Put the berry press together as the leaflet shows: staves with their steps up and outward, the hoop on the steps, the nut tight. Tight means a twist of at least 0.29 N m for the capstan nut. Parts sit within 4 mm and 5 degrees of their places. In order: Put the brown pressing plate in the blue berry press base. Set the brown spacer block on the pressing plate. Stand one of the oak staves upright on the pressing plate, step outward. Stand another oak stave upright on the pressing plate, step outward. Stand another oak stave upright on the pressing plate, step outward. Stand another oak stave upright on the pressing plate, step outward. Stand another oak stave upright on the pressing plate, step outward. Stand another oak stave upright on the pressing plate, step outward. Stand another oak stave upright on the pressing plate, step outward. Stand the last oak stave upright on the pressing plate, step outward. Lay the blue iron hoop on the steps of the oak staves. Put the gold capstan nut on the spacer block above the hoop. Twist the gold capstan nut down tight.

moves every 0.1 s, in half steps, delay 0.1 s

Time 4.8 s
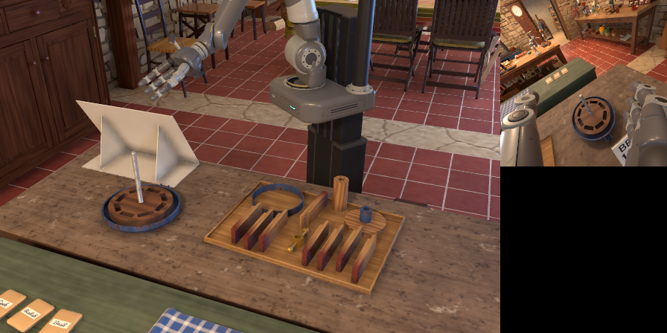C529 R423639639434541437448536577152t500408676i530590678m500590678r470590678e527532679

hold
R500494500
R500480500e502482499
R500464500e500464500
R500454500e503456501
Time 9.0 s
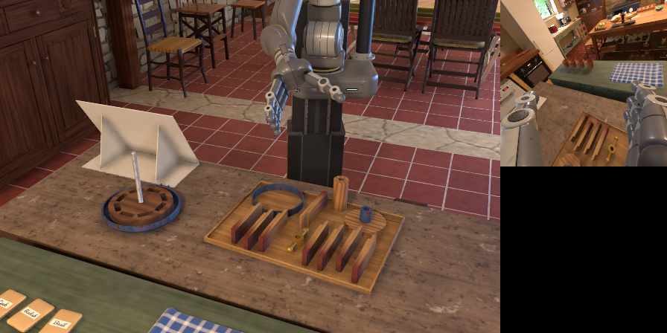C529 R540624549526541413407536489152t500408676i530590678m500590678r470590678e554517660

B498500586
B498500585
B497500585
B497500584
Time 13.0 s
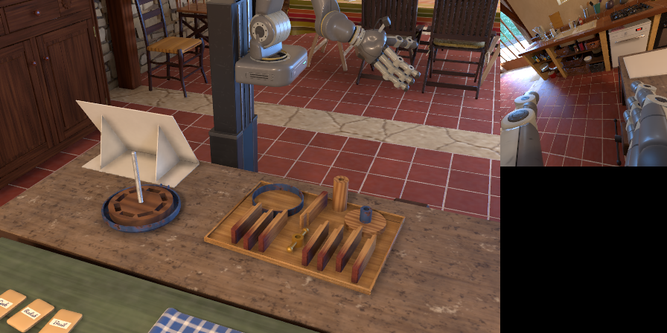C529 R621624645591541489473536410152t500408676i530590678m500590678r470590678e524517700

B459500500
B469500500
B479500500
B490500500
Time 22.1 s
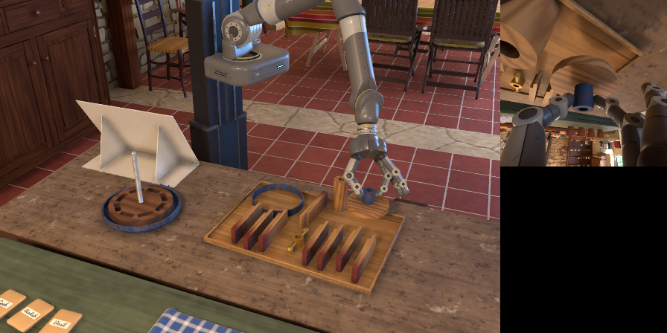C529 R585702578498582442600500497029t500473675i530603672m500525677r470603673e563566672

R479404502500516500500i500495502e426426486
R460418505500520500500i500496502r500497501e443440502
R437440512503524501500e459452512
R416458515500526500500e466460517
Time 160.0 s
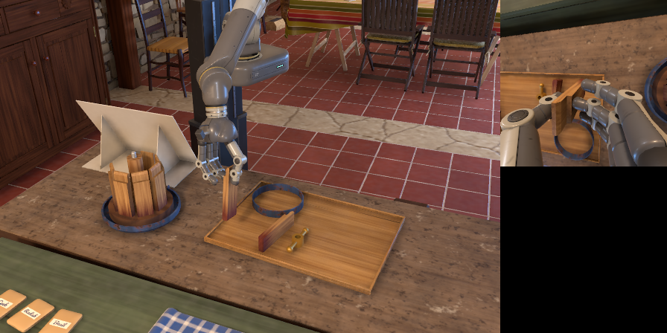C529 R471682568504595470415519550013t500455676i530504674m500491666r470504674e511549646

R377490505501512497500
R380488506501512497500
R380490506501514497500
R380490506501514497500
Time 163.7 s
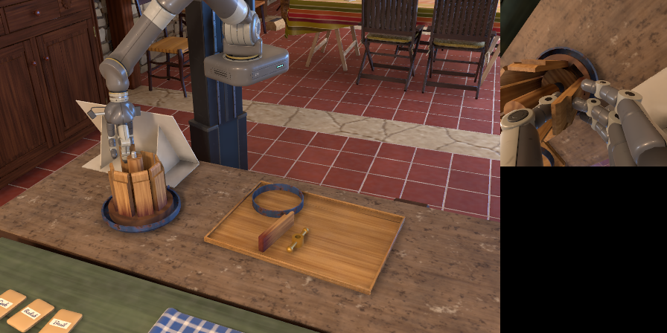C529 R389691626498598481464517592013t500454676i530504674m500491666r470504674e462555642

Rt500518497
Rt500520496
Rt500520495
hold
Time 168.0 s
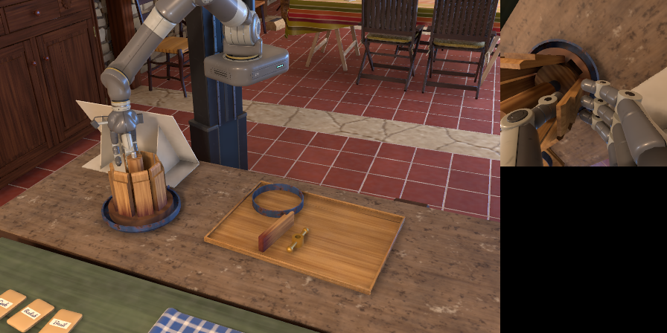C529 R392698626500599485464514592028t500453676i530504674m500504674r470504674e462560639

R499466498
R501446497
R504430498500498500500
R515426495500496500500
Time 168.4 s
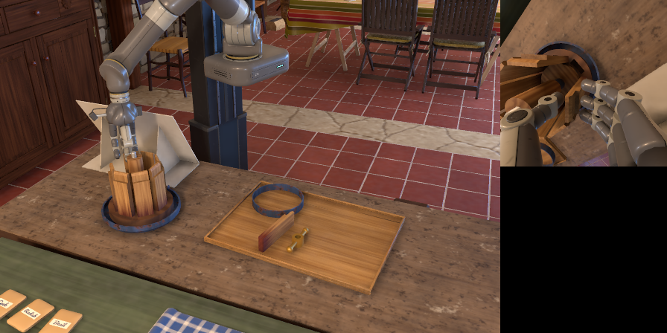C529 R392689626500599485464514592028t500453676i530504674m500504674r470504674e464556641

R531432487500494500500
R554448478500492500500
R573468468500490500500
R592490461500488500500
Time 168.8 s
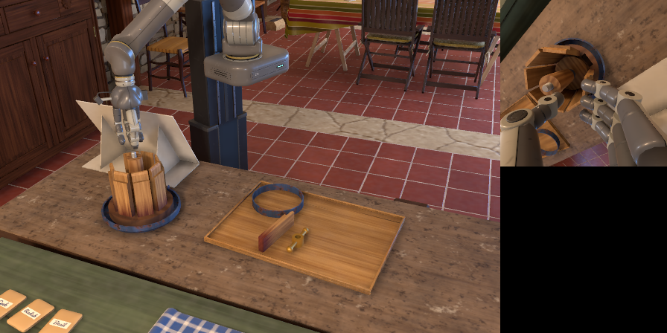C529 R403675621500599484458515590028t500453676i530504674m500504674r470504674e478545647

R606506456500486500500
R611512453497486499500
R611514453497486499500
R609516454498486501500
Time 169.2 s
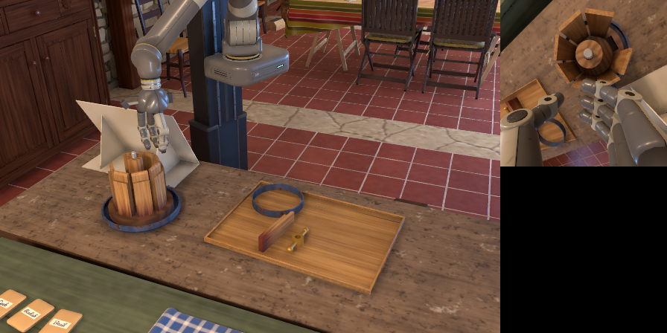C529 R427677611502598483449516584028t500453676i530504674m500504674r470504674e492541650

R611518453498486501500
R611520453498486501500
R609524454498486501500
R607526455497486499500
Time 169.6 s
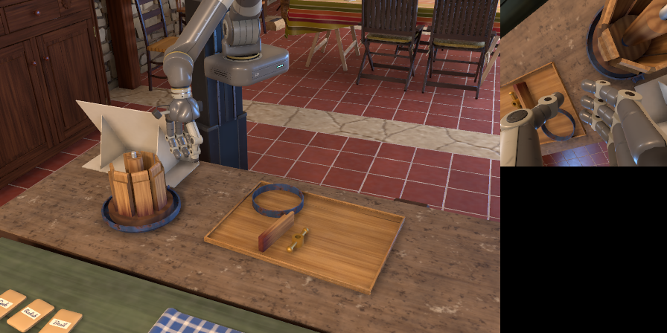C529 R451682601502598482440516578028t500453676i530504674m500504674r470504674e505541651

R609526454497486499500
R607526455498486501500
R607528455496486502500
R607532455496486500500
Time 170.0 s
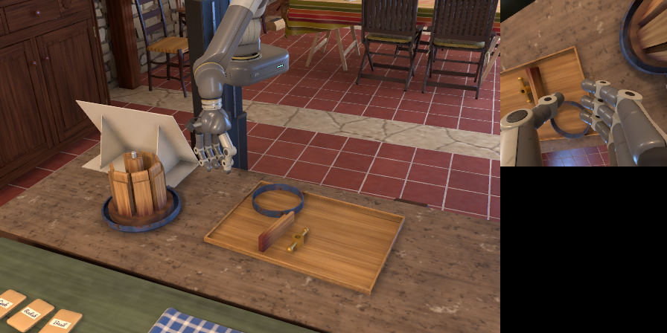C529 R472687593504598481433516572028t500453676i530504674m500504674r470504674e514544651

R606534456496486500500
R606538456498486501500
R604542457498486501500
R597546461496486500500
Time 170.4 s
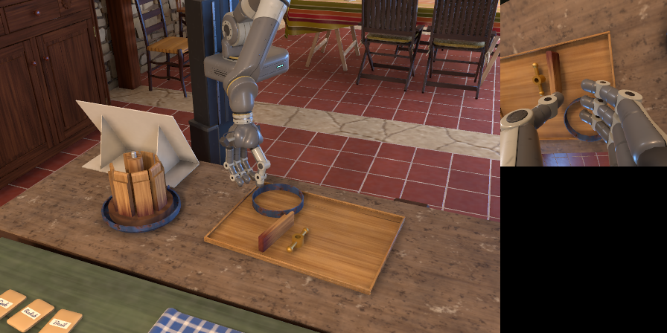C529 R499696582505598480424517563028t500453676i530504674m500504674r470504674e529553650

R586550466496488500500
R566552471496492500500
R550554479497494499500
R528550488
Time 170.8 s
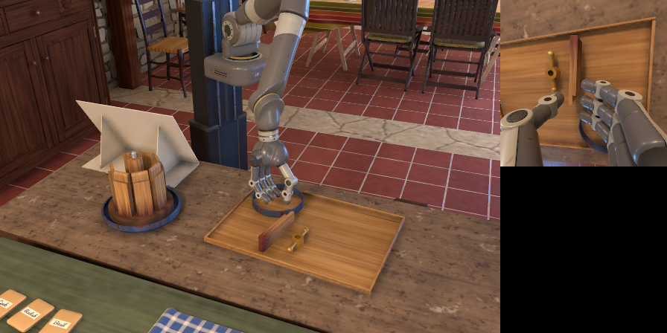C529 R515708576506598479420518557028t500453676i530504674m500504674r470504674e536563646

R509540496
R502522499
R497506499
hold
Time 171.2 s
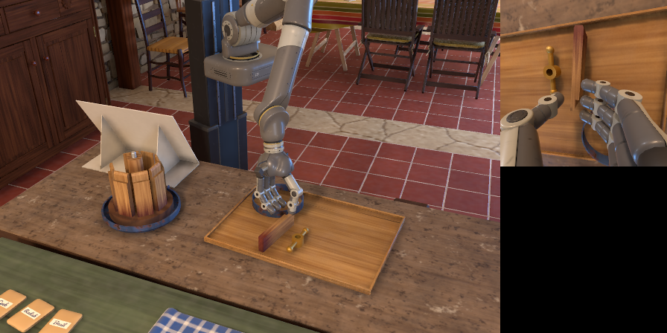C529 R516714575507597478420518557028t500453676i530504674m500504674r470504674e536567643

hold
R500508500
R501516497
R499522498
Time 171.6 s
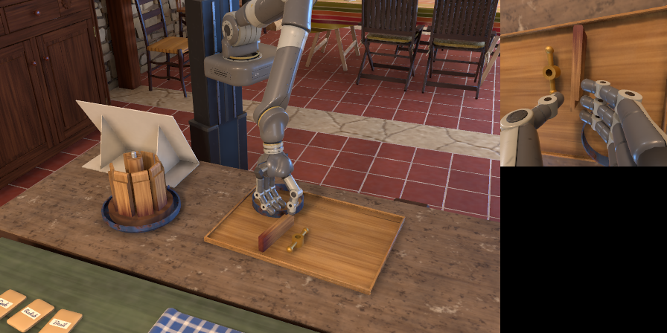C529 R516715575507597478420518557028t500453676i530504674m500504674r470504674e535568642

R499526498
R497530499
R500528500
R498526501
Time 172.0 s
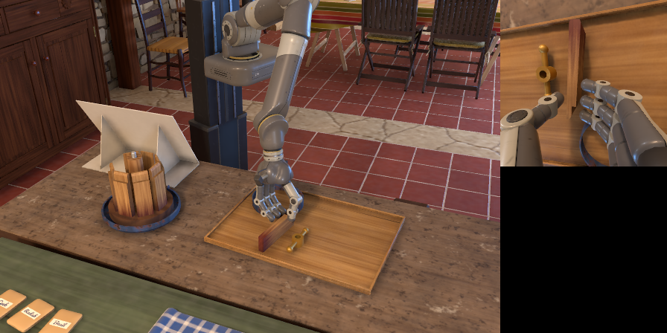C529 R515721575507597478420518557028t500453676i530504674m500504674r470504674e535572640

R497524504
R497518504
R496514502
R496506502
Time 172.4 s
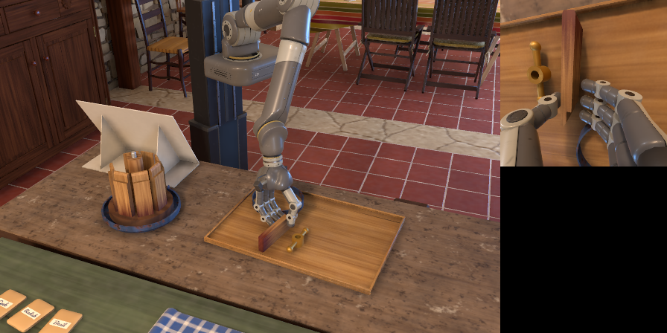C529 R515726575507597478420518557028t500453676i530504674m500504674r470504674e533575638

hold
hold
hold
Rt500506500m500494496
Rm500488494
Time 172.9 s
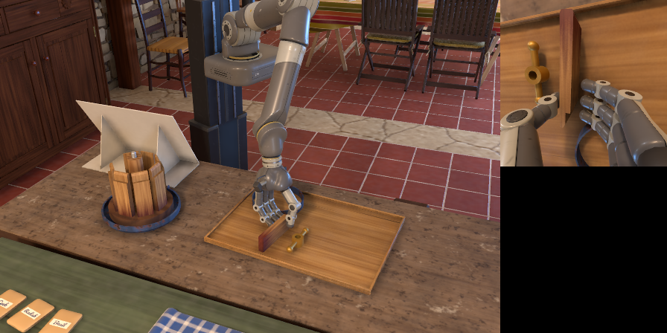C529 R515726575507597478420518557028t500453676i530504674m500504674r470504674e533575637

Rt500507500m500489494
Rt500504500m500489493
Rm500489493
Rt500505499m500489493
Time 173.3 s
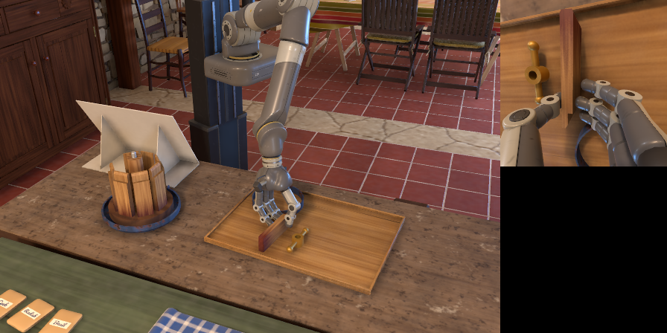C529 R515726575507597478420518557014t500457676i530504674m500494668r470504674e533575637

R500500500t500507498m500489492
Rt500510497
R500500500t500512496
Rt500514496m500490493
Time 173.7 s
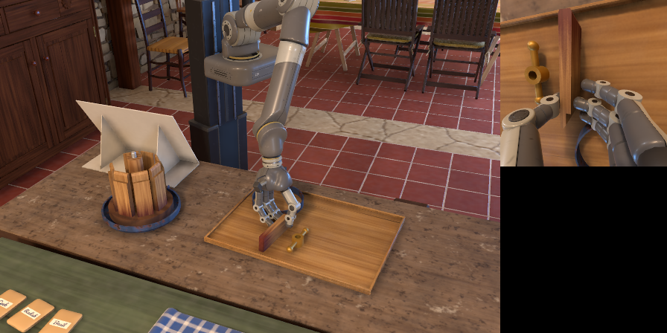C529 R515726575507597478420518557012t500457676i530504674m500492667r470504674e533575637

hold
hold
R500488500t500501501m500493496
R499476498
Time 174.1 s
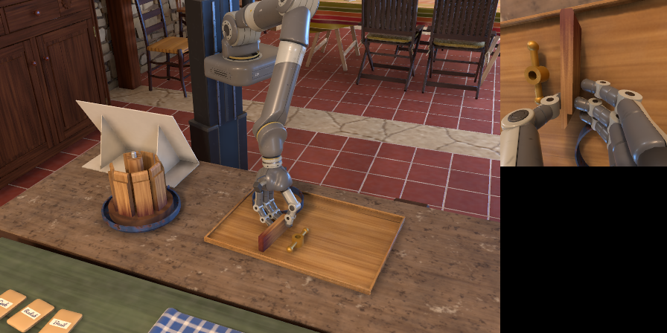C529 R515726575507597478420518557012t500458675i530504674m500493667r470504674e533575638

R496466497
R496458496m500495497
R494450492498500501500t500504499
R489446487497500504500
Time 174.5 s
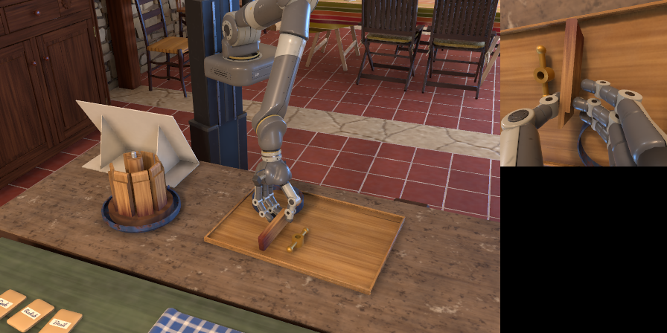C529 R514718574507597478420518557013t500455676i530504674m500492666r470504674e534569641

R487440484494500505500
R485436479492500506500
R481432476492500506500
R480428474492500506500
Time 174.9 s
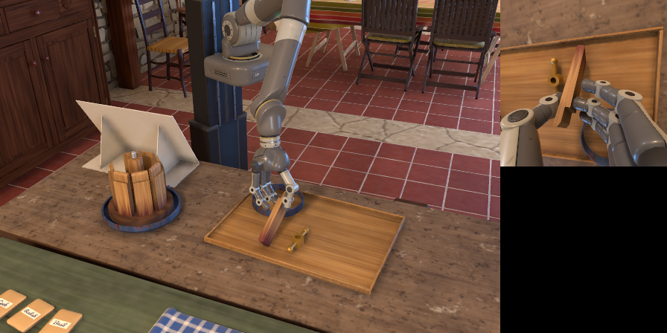C529 R511704570503596473419518556013t500455676i530504674m500492666r470504674e535561647

R480426474493500508500
R482428478495500507500
R486440480494500505500
R487452484495500503500
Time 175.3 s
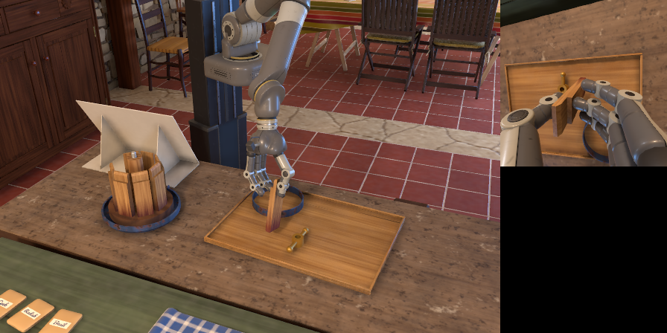C529 R507688565499595468418518555013t500455676i530504674m500492666r470504674e536555653

R493474490
hold
R500500500
R500500500498500501500
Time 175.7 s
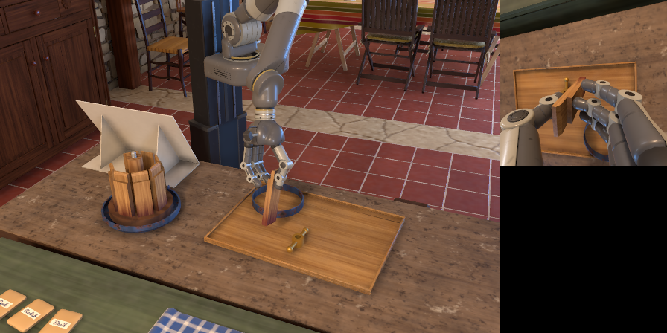C529 R506684563498594466418518555013t500455676i530504674m500492666r470504674e536553654

hold
hold
R474498502
R444496504502498499500t500503500m500495497
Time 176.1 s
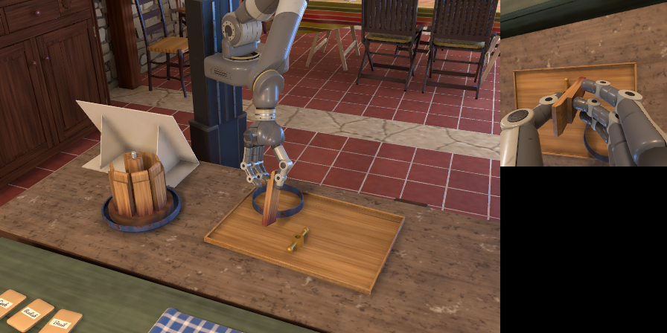C529 R506684563498594466418518554013t500455676i530504674m500492666r470504674e536553654

R412492504504496498500t500502500
R397492505505496497500m500494496
R388492505505496497500
R382492505503496496500t500502500
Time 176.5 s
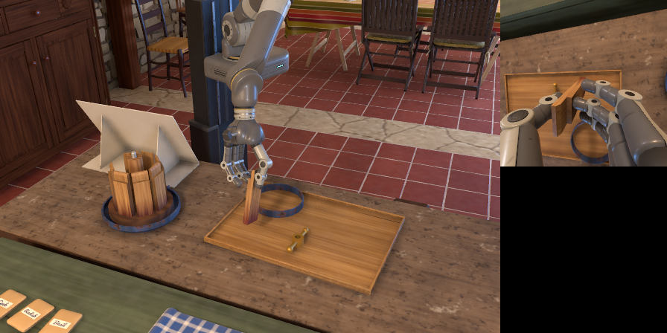C529 R486683564499595469417517553013t500455676i530504674m500491666r470504674e521551648

R377490505503496496500
R376490506505498497500
R377492505505496497500
R379492505505496497500
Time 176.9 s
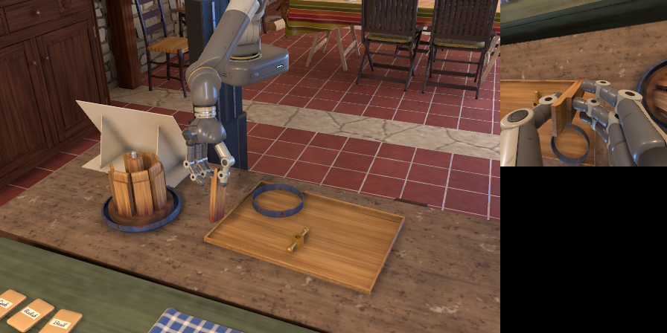C529 R459681565502596472416517551013t500454676i530504674m500491666r470504674e504552641

R376490506504496498500
R376492506504496498500
R377492505504498498500
R377492505504498498500
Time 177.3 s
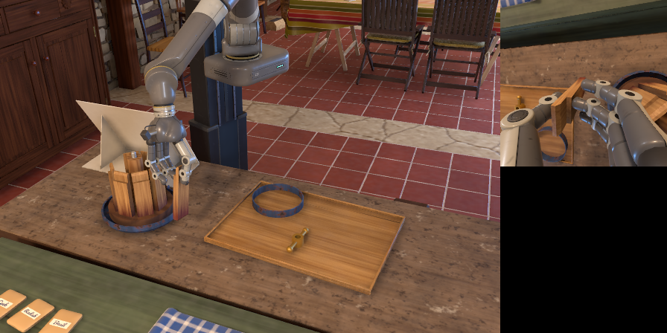C529 R431679566505597475414516549013t500454676i530504674m500491666r470504674e487557636

R377490505504496498500
R378492507503496496500
R378494512503496496500
R378494516504496498500
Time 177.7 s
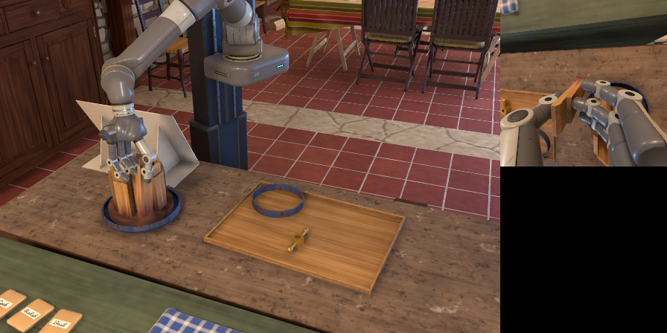C529 R405678567507597479413517547013t500454676i530504674m500490666r470504674e467566633

R381494526504496498500
R387496539
R395498553502498499500
R405500565504496498500
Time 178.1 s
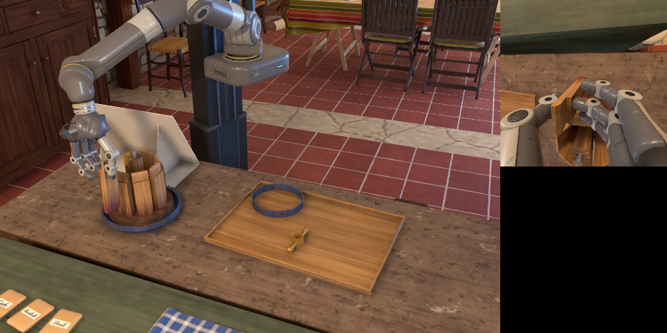C529 R379677573509598482412517545013t500454676i530504674m500490666r470504674e448575636

R422500581503496496500
R436500595503496496500
R454502606504496498500
R471508611504496498500
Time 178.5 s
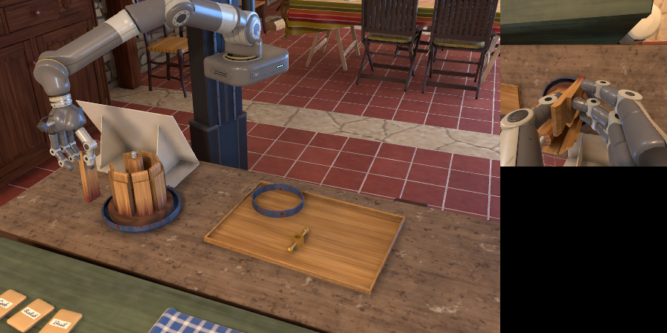C529 R364677589512598485411517543013t500454676i530504674m500490666r470504674e438576641

R487514607504496498500e487478520
R499520601503496496500
R514526578498498496500
R525530555496498497500
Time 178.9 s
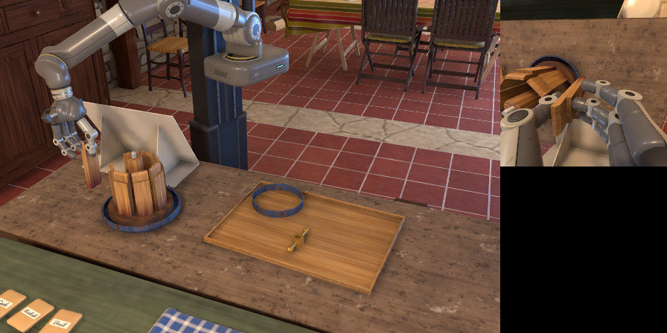C529 R360681615514598487410519540013t500454676i530504674m500490666r470504674e435569648

R535530525492498497500
R539530503489498496500
R536526491492500497500
R530520489493500499500
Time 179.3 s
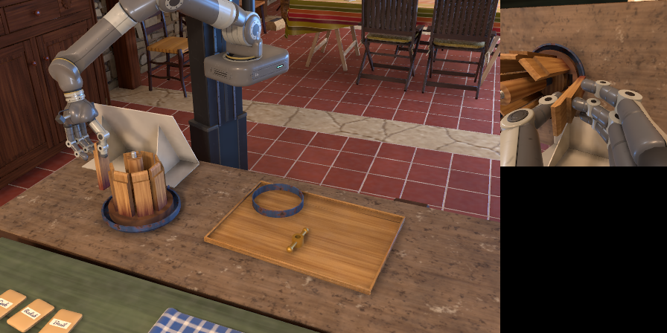C529 R367688619517597481410523538013t500454676i530504674m500490666r470504674e436566649

R524514490
R515508495
R505504497
hold
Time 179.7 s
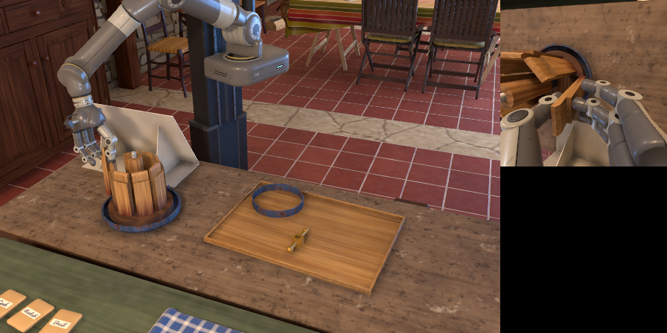C529 R372691618517596478410524537013t500454676i530504674m500490666r470504674e437566649

hold
hold
hold
Rt500507499m500499497
Rt500512499m500494495
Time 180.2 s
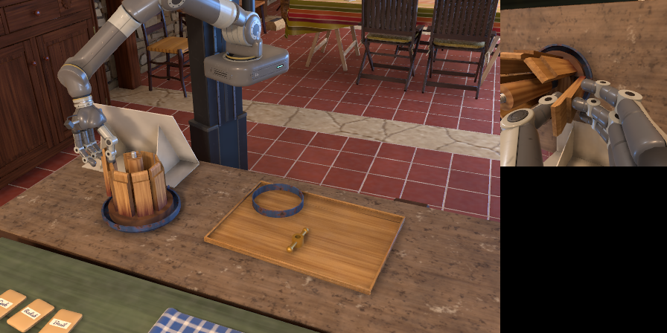C529 R371691617517596478410524537013t500454676i530504674m500491666r470504674e437566649

Rt500517497
Rt500519496
Rt500520496
Rt500520495
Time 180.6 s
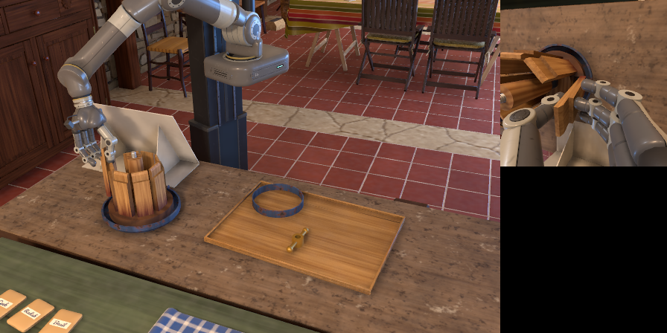C529 R371691617517596478410524537011t500459676i530504674m500494666r470504674e437566649

hold
hold
hold
R512498496504498503500
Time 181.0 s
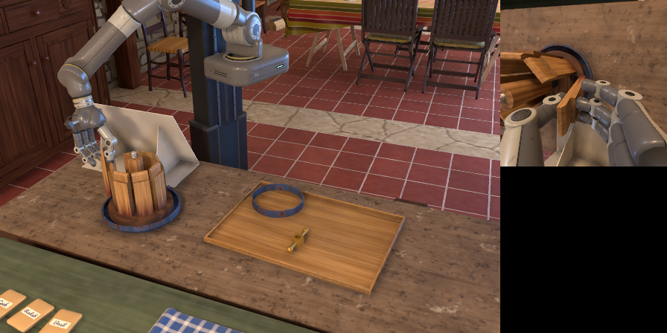C529 R371691617517596478410524537011t500461676i530504674m500496667r470504674e437566649

R521498492506498504500
R524498490
R521500492503500501500
R519500493
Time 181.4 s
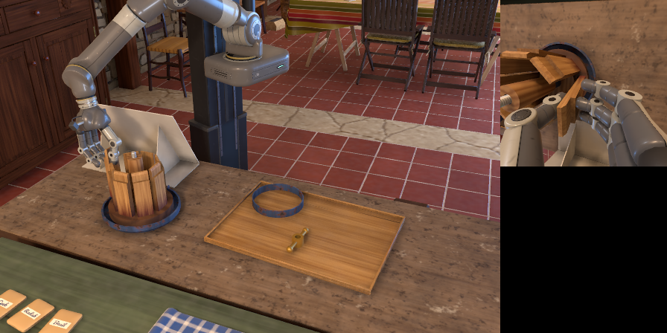C529 R376691616515597481410521537011t500461676i530504674m500496667r470504674e442564646

R518502491
R511504495
R502508499
R500508500
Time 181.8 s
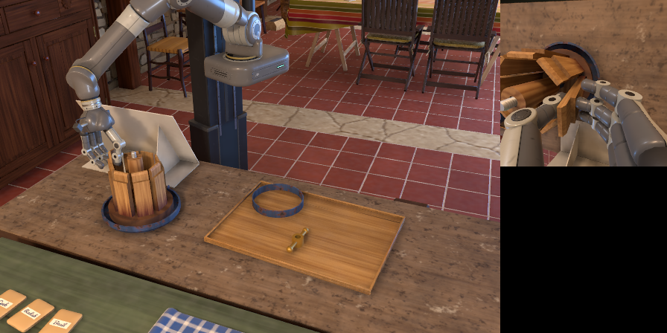C529 R378692615515597482410521537011t500461676i530504674m500496667r470504674e443564646

R501508502
R502504504
R503502505
R503500505
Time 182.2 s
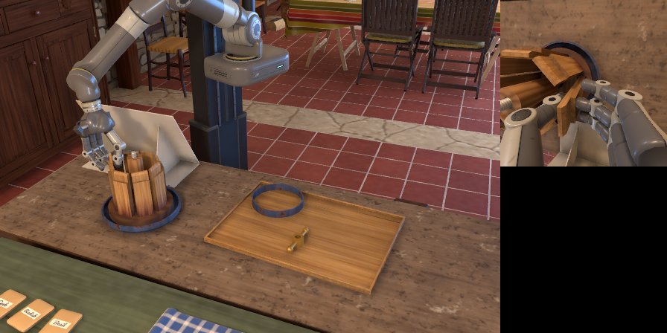C529 R378693615515597482410521537011t500461676i530504674m500496667r470504674e443565646

R502500504
R502504495505500502500
R503510487511500504500
R504514482513500503500
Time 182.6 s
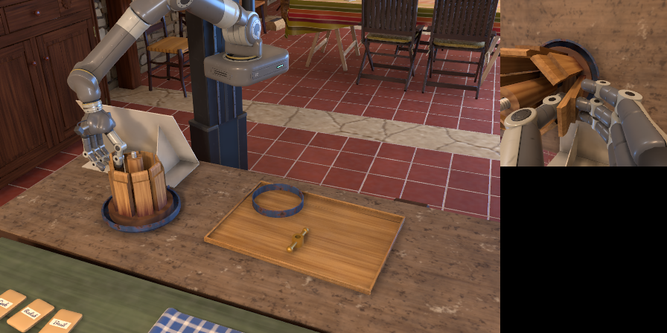C529 R379695614514598485409519538011t500461676i530504674m500496667r470504674e444566643

R504514485513500503500
R500512487510500502500
R500510491507500501500
R502506495504500500500
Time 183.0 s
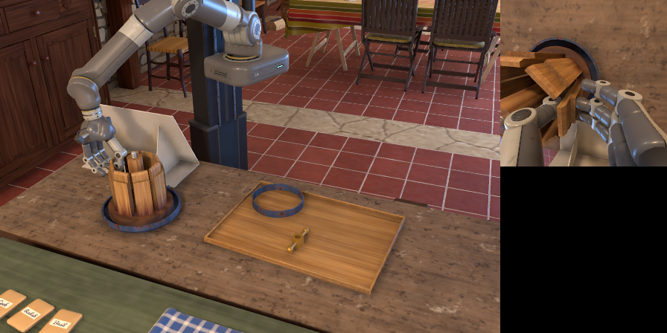C529 R379697612513599492409515539011t500461676i530504674m500496667r470504674e446570640

hold
hold
hold
Rt500493500m500506505
Rt500488500m500509506
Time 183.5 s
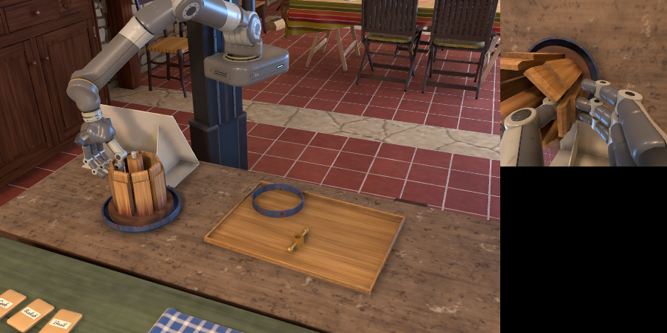C529 R379698611513599494409514539011t500461676i530504674m500496667r470504674e447572639

Rt500483499m500511506
Rm500510505
Rt500498500m500503503
Rt500505500m500499501
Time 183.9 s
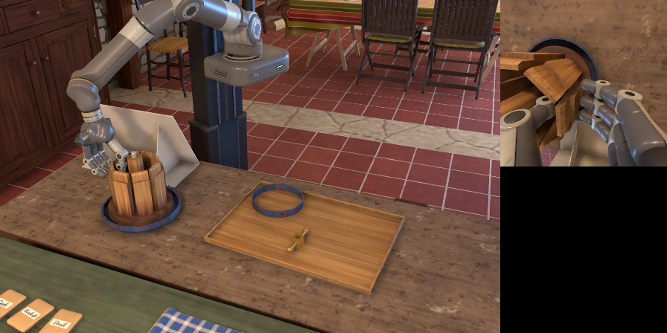C529 R379698611513599494409514539037t500447675i530504674m500507674r470504674e447572639

Rt500507501
Rm500497499
hold
Rt500501500
